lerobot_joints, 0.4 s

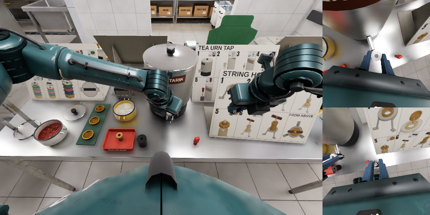R joints 81 66 -75 137 -108 90 69, 392 -233 241, 38 0 -92, -1 -100 0, 16. L joints 96 17 -108 106 67 -60 -114, 452 -34 156, 36 -23 -91, -53 -85 1, 28. Torso joints 415. Base. Head 0 48. Camera 108 0 561, 67 0 -74, 0 -100 0
{"right_j1.pos": 81.2, "right_j2.pos": 66.3, "right_j3.pos": -74.7, "right_j4.pos": 136.5, "right_j5.pos": -108.3, "right_j6.pos": 89.5, "right_j7.pos": 69.1, "right_grip.pos": 14, "left_j1.pos": 96.0, "left_j2.pos": 16.6, "left_j3.pos": -108.3, "left_j4.pos": 106.4, "left_j5.pos": 67.1, "left_j6.pos": -60.1, "left_j7.pos": -113.5, "left_grip.pos": 26, "t1.pos": 414.8, "forward.pos": 0.0, "left.pos": 0.0, "turn_left.pos": 0.0, "pan.pos": 0.0, "tilt.pos": 48.0}

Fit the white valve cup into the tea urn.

{"right_j1.pos": 81.2, "right_j2.pos": 66.1, "right_j3.pos": -74.8, "right_j4.pos": 136.3, "right_j5.pos": -108.3, "right_j6.pos": 89.5, "right_j7.pos": 69.0, "right_grip.pos": 9, "left_j1.pos": 95.1, "left_j2.pos": 16.5, "left_j3.pos": -108.9, "left_j4.pos": 106.1, "left_j5.pos": 65.6, "left_j6.pos": -59.6, "left_j7.pos": -112.9, "left_grip.pos": 40, "t1.pos": 414.6, "forward.pos": -0.1, "left.pos": -0.1, "turn_left.pos": 0.0, "pan.pos": 0.0, "tilt.pos": 47.9}
